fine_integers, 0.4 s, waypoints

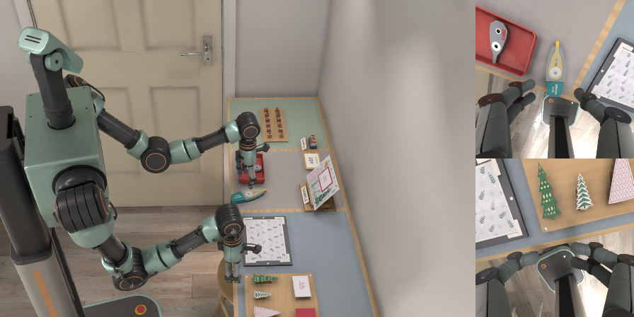R 459 -211 841, 10 -1 -100, -44 -90 -4, 43, tips 0 -30 129, 12 29 130, -12 30 130. L 599 132 881, 0 0 -100, 6 -100 0, 60, tips 0 39 146, 12 -38 146, -12 -38 147. Base. Camera 176 -1094 2111, 23 72 -66, 96 -29 1
45900,-21096,84107,-30435,7054,-1534,4265,0,-3035,12939,1151,2926,13045,-1151,2954,13035,59885,13194,88078,31382,1015,50,5996,0,3915,14573,1152,-3780,14641,-1151,-3803,14661,0,0,0

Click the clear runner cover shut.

done
